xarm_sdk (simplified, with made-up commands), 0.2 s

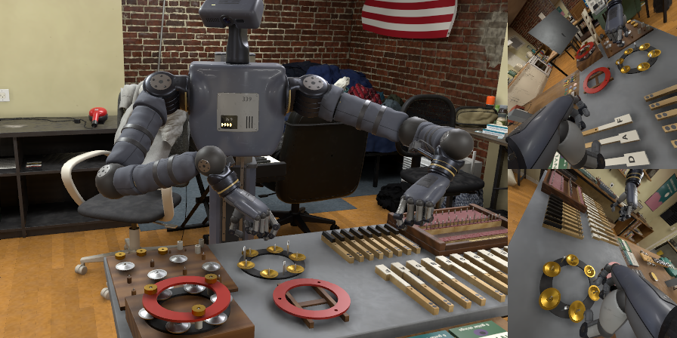R 481 20 73, 0 0 -100, 31 95 0, 31, tips 16 16 107, 16 79 108, 6 44 74, -10 41 66, -21 39 59. L 559 385 132, 0 0 -100, -50 87 0, 31, tips 16 -15 107, 16 -79 108, 6 -44 74, -9 -40 66, -21 -39 59. Base. Camera 1655 -98 584, -96 9 -27, 9 100 3
right.set_servo_cartesian([480.7, 19.9, 73.1, 180.0, -0.1, 161.9])
right.set_gripper_position(271)
right.move_thumb(15.9, 15.6, 107.1)
right.move_index(15.8, 78.8, 107.5)
right.move_middle(6.2, 43.5, 73.8)
right.move_ring(-10.2, 40.5, 65.9)
right.move_little(-21.1, 38.9, 59.2)
left.set_servo_cartesian([559.2, 385.1, 131.6, -179.7, 0.1, -150.1])
left.set_gripper_position(274)
left.move_thumb(15.8, -15.3, 107.1)
left.move_index(15.7, -78.8, 107.9)
left.move_middle(6.1, -43.6, 73.8)
left.move_ring(-9.4, -40.2, 65.6)
left.move_little(-21.5, -39.2, 59.5)
base.move(0.0, 0.0, 0.0)

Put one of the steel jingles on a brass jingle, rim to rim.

right.set_servo_cartesian([495.7, -26.4, 67.0, 180.4, -0.7, 159.8])
right.set_gripper_position(275)
right.move_thumb(15.4, 15.4, 107.3)
right.move_index(15.9, 79.1, 107.5)
right.move_middle(6.2, 43.6, 73.3)
right.move_ring(-10.2, 40.5, 66.0)
right.move_little(-20.7, 39.0, 59.2)
left.set_servo_cartesian([559.2, 385.0, 131.6, -179.8, 0.1, -150.1])
left.set_gripper_position(271)
left.move_thumb(15.7, -15.0, 106.9)
left.move_index(15.4, -78.9, 107.9)
left.move_middle(6.1, -43.5, 73.4)
left.move_ring(-9.5, -40.3, 65.6)
left.move_little(-21.3, -39.2, 59.5)
